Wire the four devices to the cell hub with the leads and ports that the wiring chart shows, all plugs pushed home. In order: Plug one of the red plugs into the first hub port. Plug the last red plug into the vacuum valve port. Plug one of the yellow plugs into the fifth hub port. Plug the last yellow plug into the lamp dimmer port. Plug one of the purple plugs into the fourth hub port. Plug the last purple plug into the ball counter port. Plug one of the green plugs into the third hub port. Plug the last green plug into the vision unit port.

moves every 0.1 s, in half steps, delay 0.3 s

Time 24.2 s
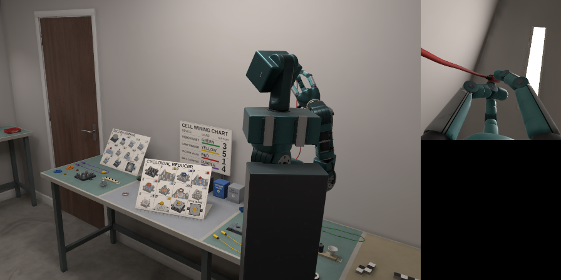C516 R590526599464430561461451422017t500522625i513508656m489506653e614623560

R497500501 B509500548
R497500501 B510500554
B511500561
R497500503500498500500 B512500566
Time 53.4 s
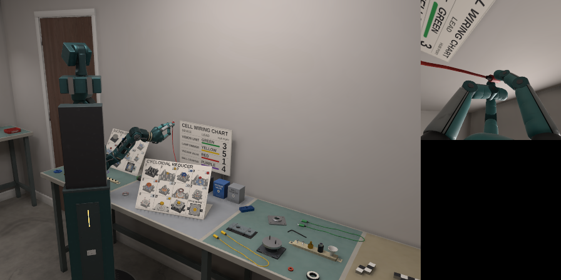C516 R450626749575473560466406501017t500522625i513508656m489506653e354669714

R554552516470514529500
R541562533473510532500
R525580552472504534500
R506600567471498536500
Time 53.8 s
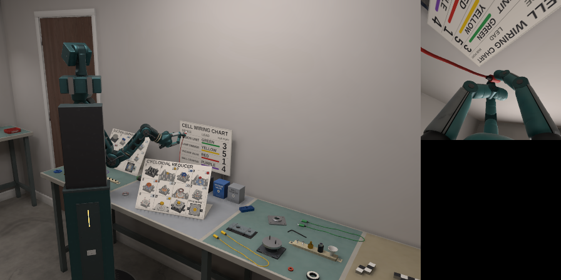C516 R466639747586504552488404527017t500522625i513508656m489506653e367663718

R484620575470494538500
R467632573470492538500
R455636560471490536500
R450632541472488534500
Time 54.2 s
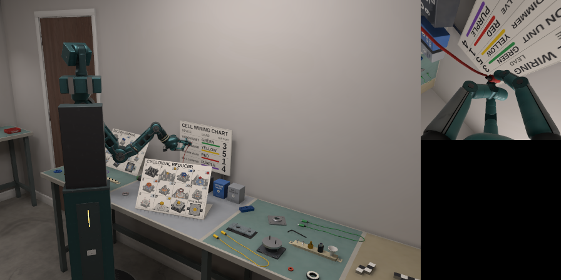C516 R470659758581535546512412546017t500522625i513508656m489506653e372659727

R452622514473490530500
R458608492477494527500
R467590481481496523500
R474574479485496518500
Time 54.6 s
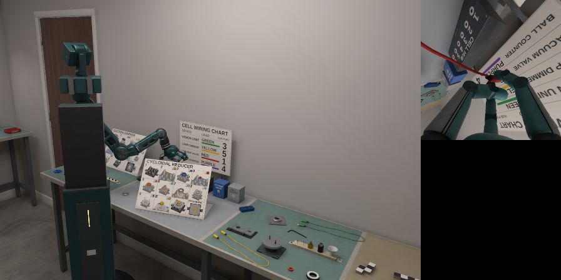C516 R461688770565563542528429564017t500522625i513508656m489506653e370659732

R481554493491492512500
R486536508498490506500
R494516510
R498506506499498502500
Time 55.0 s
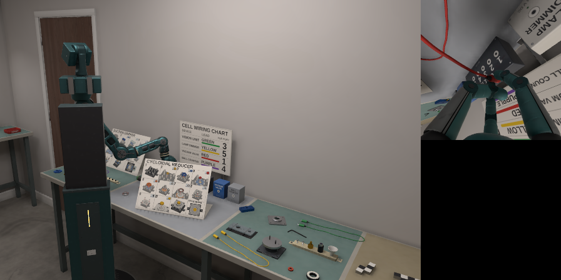C516 R454707766553577535535443574017t500522625i513508656m489506653e369660732

hold
R500498500
R500500500
R500506500500498500500
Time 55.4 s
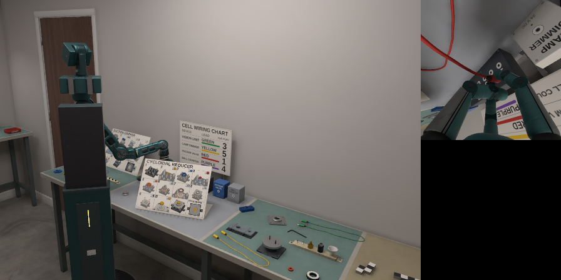C516 R452710768550578536534444575017t500522625i513508656m489506653e369660733

R503512503497494501500
R507522505497490503500
R508530507497486503500
R509536505495486502500
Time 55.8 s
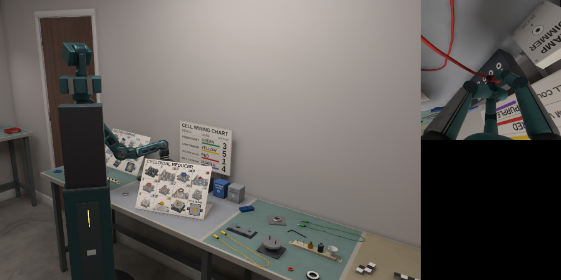C516 R453712768549579537532444576017t500522625i513508656m489506653e370659733

R509534505495488502500
R506526507497492501500
R504516506
R503510503500498500500
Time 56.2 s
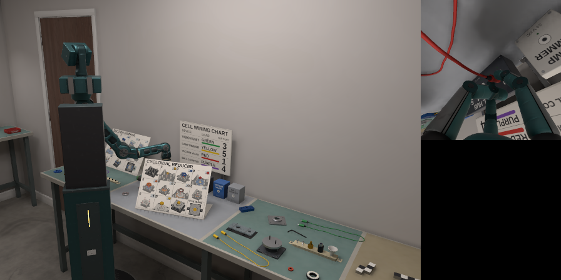C516 R454718769545581538527447581017t500522625i513508656m489506653e374657734

R503504503
hold
hold
hold
